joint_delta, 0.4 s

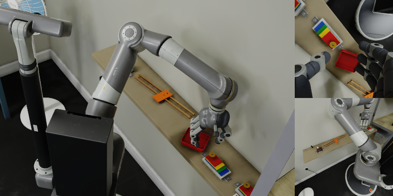R joints 9 51 -101 112 18 102 112, 157 -432 1040, 0 0 -100, -6 100 0, 59, tips 0 -42 176, 30 40 178, 0 40 178, -30 40 178. Torso joints 692. Base. Camera -863 -267 2268, 69 6 -72, 17 -98 8

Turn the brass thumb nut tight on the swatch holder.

done
